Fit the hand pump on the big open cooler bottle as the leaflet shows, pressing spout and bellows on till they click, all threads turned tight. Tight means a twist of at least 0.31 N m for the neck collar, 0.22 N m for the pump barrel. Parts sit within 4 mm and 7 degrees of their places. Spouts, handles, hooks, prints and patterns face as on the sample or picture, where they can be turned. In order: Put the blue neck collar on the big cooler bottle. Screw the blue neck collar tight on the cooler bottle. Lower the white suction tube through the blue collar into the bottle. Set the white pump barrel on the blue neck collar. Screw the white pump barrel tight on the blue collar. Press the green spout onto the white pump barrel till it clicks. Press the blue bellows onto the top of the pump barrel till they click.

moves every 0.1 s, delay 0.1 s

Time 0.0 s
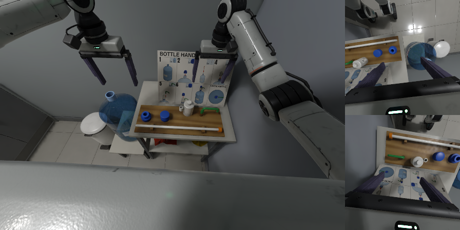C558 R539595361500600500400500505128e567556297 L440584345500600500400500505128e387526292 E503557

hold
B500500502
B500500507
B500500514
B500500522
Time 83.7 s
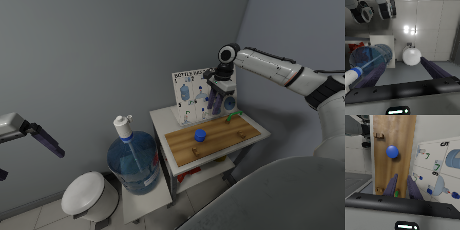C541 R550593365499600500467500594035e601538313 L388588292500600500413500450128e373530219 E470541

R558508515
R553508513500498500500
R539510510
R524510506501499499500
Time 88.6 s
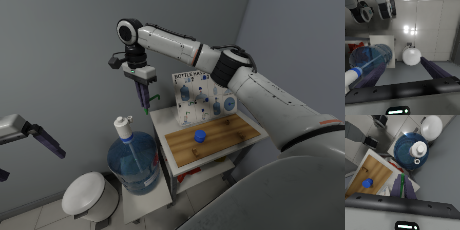C541 R463575351500600499421501561011e535527330 L388589292500600500413500450128e373531219 E470541

R458496492501494500500
R473502495
R488504499501499501500
R497504501500499501500
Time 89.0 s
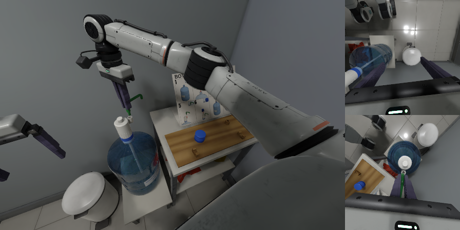C541 R447574347501600500417501556011e515525322 L388589292500600500413500450128e373531219 E470541

hold
hold
hold
R499505500501499499500
R499509501501498498500
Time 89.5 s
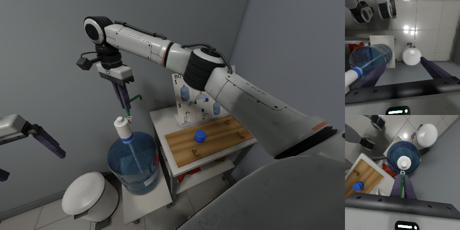C541 R447575348500600500417500555011e515525322 L388589292500600500413500450128e373531219 E470541

R499512500
R499513500e501502501
R500513501e503503502
R500512500
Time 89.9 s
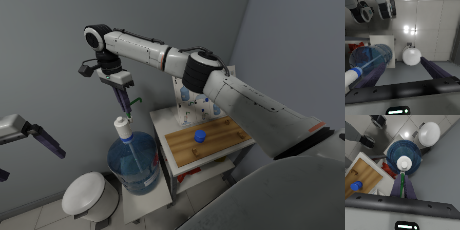C541 R446580348502600501416501554011e514527322 L388589292500600500413500450128e373531219 E470541

R500512500
R500510500
R500513500
R500516500
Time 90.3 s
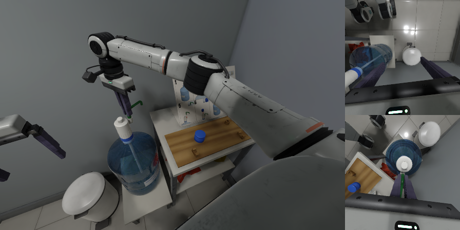C541 R446584348501600501416500554011e515529323 L388590292500600500413500450128e372531219 E470541

R500520500
R500523500
R500524500
hold
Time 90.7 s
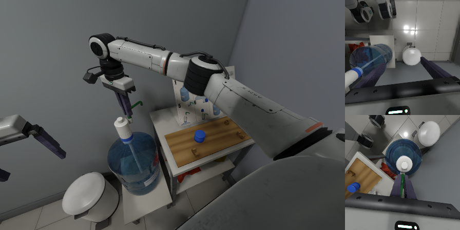C541 R446584349501600502416500554011e515530324 L388590292500600500413500450128e372531219 E470541

hold
R500516500
R500509500
R500503500
R500499499
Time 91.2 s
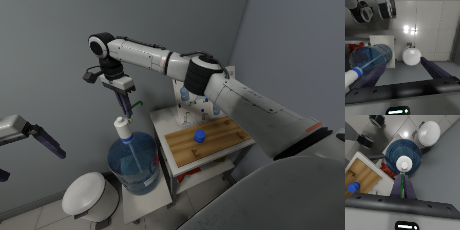C541 R446584348501600501416500554011e515529323 L388590292500600500413500450128e372531219 E470541

R500498499
hold
hold
R500498499500500499523
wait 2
